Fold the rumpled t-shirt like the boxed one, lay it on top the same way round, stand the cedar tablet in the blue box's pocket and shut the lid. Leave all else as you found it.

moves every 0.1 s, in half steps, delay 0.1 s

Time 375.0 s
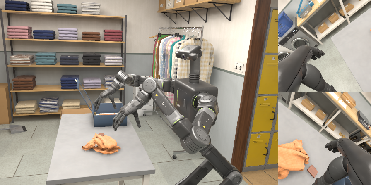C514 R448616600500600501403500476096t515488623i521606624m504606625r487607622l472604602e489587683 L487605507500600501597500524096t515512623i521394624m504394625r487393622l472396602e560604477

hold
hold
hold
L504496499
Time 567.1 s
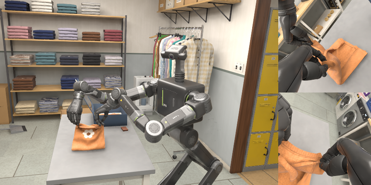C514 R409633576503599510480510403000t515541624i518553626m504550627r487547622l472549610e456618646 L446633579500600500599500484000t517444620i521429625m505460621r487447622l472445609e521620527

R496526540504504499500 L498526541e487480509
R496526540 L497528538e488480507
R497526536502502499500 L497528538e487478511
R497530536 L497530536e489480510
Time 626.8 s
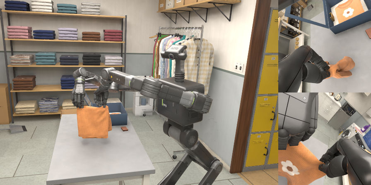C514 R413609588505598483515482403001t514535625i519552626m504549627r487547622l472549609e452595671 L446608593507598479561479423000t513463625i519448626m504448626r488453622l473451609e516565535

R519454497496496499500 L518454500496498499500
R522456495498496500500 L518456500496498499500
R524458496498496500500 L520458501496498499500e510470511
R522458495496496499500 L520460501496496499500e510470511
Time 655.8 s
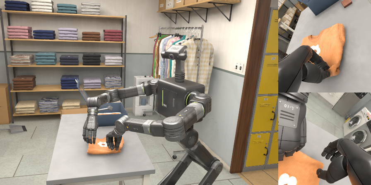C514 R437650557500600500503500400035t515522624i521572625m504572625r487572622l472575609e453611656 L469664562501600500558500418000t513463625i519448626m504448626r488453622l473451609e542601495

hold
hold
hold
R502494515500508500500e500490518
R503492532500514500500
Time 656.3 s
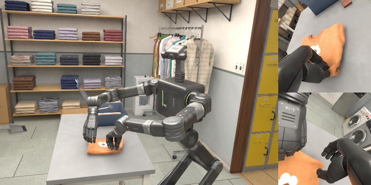C514 R437650558500600500502500400035t515522624i521572625m504572625r487572622l472575609e453610657 L469664562501600500558500418000t513463625i519448626m504448626r488453622l473451609e542601495

R503488548500520500500
R504490550500522500500
R505488553500524500500
R507490553500526500500 L502498500
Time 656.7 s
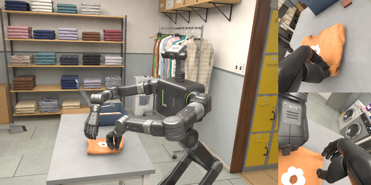C514 R437648566500600500488500401035t515522624i521572625m504572625r487572622l472575609e453608665 L469664562500600500558500418000t513463625i519448626m504448626r488453622l473451609e542601495

R507490553500526500500
R509490554500526500500
R510490552502528500500
R512494550502530500500
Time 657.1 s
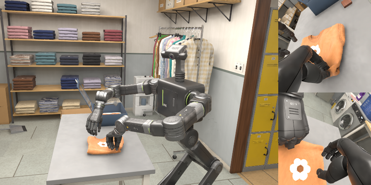C514 R438646577500600499471499404035t515522624i521572625m504572625r487572622l472575609e455607676 L469664562501600500558500418000t513463625i519448626m504448626r488453622l473451609e542601495

R513496547500530500500
R516496545500530500500
R517496541500530500500
R518498537500530500500
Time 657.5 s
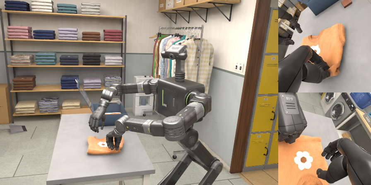C514 R440646586500600499453499412035t515522624i521572625m504572625r487572622l472575609e457606685 L469664562501600500558500418000t513463625i519448626m504448626r488453622l473451609e542601495

R520500538502530500500
R522500536502530500500
R526500535500532500500
R529502534500532500500
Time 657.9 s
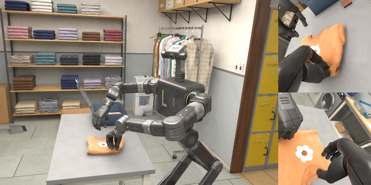C514 R444646593499600500436499423035t515522624i521572625m504572625r487572622l472575609e460606691 L469664562501600500558500418000t513463625i519448626m504448626r488453622l473451609e542601495

R531504532500530500500e506496516
R532504530500530500500
R533504527500528498500
R533506525502528499500
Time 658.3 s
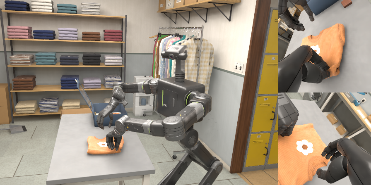C514 R449647600499600499421499438035t515522624i521572625m504572625r487572622l472575609e461606694 L469664562501600500558500418000t513463625i519448626m504448626r488453622l473451609e542601495

R534506521502526500500
R534508519500526500500
R533508516500524500500
R532508514500524500500
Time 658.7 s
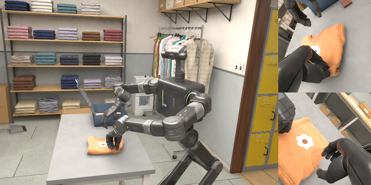C514 R455649604500600499412500453035t515522624i521572625m504572625r487572622l472575609e461608693 L469664562501600500558500418000t513463625i519448626m504448626r488453622l473451609e542601495

R531508510502522500500
R529508507502518500500
R519504505502512499500
R510500502500504500500
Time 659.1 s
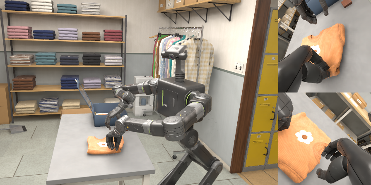C514 R460651606500600500406500466035t515522624i521572625m504572625r487572622l472575609e460611690 L469664562501600500558500418000t513463625i519448626m504448626r488453622l473451609e542601495

hold
hold
R503508495500502500500t500502500i500498500m500497500r500497500l500497500
R506518491500506500500t500503500i500499500m500499500
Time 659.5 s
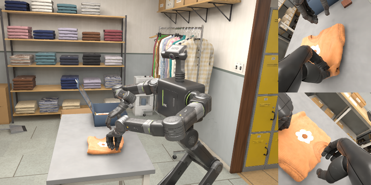C514 R461651606500600500406500466035t515522624i521572625m504572625r487572622l472575609e460611690 L469664562501600500558500418000t513463625i519448626m504448626r488453622l473451609e542601495

R507526489500506500500t501512498i500495499m500497499
R507530489500506500500t499500500i500500501m500499500
R506532491500508500500t500508498i500495499m500496499
R508534494500508500500t499496501i500500501m500500501e500516484
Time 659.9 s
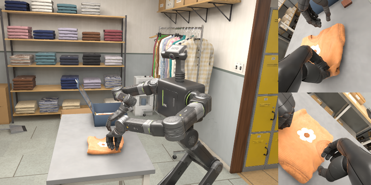C514 R461657604500600500404500470027t515528623i521570625m504569625r487570622l472572609e460614687 L469664562501600500558500418000t513463625i519448626m504448626r488453622l473451609e542601495

R505534495
R505534495m500501500
R505530497
R504526499
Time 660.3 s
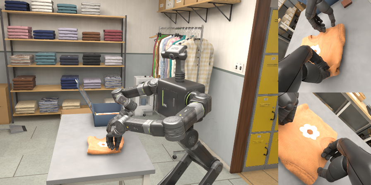C514 R462664603500600500404500473028t515526624i521569626m504569625r487569622l472572609e461618685 L469664562501600500558500418000t513463625i519448626m504448626r488453622l473451609e542601495

hold
R502506499
hold
hold
hold
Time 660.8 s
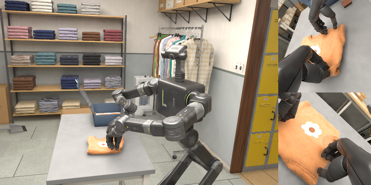C514 R462666603500600500404500473028t515525624i521569626m504569625r487569622l472572609e461620685 L469664562501600500558500418000t513463625i519448626m504448626r488453622l473451609e542601495

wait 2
R502500500
R502502500
R502504500
R502502500
R502502500
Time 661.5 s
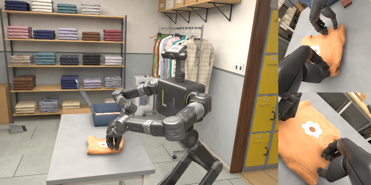C514 R462667603500600500404500473028t515525624i521569626m504569625r487569622l472572609e461620685 L469664562501600500558500418000t513463625i519448626m504448626r488453622l473451609e542601495

R502502500
R502504500
Ri500499499
hold
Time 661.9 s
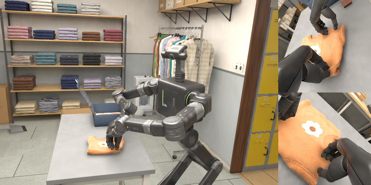C514 R462668603500600500404500473028t515525624i521569626m504569625r487569622l472572609e462620685 L469664562500600500558500418000t513463625i519448626m504448626r488453622l473451609e542601495

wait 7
R504502499i500500501
hold
hold
R502500500
hold
R502502500
Rt500505500i500494500m500496500r500495500l501495500
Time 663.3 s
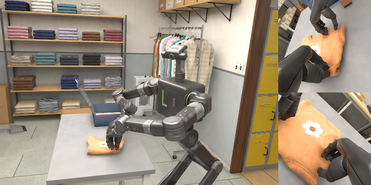C514 R462668603499600500404499473028t515525624i521568626m504569625r487569622l472572609e462620685 L469664562501600500558500418000t513463625i519448626m504448626r488453622l473451609e542601495

R504500501
Ri500493499m500496500r500494500l500495500
R504502501t500504500i500493499m500496500r500494500l500495500
Rt500504500m500496500r500494500l500495500
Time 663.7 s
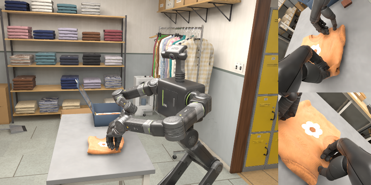C514 R462668603499600500404499473019t515530624i521563625m504564625r487564622l472567609e462620685 L469664562501600500558500418000t513463625i519448626m504448626r488453622l473451609e542601495

Rt500504500i500495500m500496500r500494500l500495500
Rt500504500i500495500m500496500r500494500l500495500
Rt500505500i500495500m500496500r500494500l500495500
R504500501t500505500i500494500m500496501r500494500l500495500
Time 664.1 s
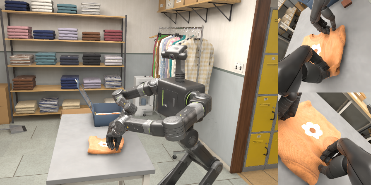C514 R462668603499600500404499473010t515534625i521558626m504559625r487556622l472560609e462620685 L469664562501600500558500418000t513463625i519448626m504448626r488453622l473451609e542601495

Rt500505500i500494500m500496501r500494500l500495500
Rt500506500i500492499m500495500r500494500l500495500
Rt500507499i500491498m500494499l500495500
Rt500508500m500494500l501495500
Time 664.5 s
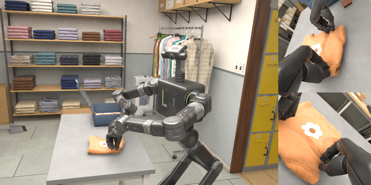C514 R462668603500600500404499473001t515538625i522554627m504554626r487549622l472554609e462620685 L469664562501600500558500418000t513463625i519448626m504448626r488453622l473451609e542601495

Rt500505500i499496499m500494500
Rt501505498i499495498m500498499
Rt502519494i498488496m500494497l500499500
Rt503530489i498483493m500491495
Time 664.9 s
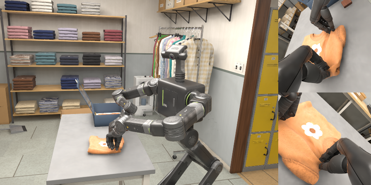C514 R462668603500600500404500473000t514538626i522553626m504551626r487547622l473550609e462620685 L469664562501600500558500418000t513463625i519448626m504448626r488453622l473451609e542601495

R502500500t504537485i497479491m501489495
hold
hold
Rt505535484
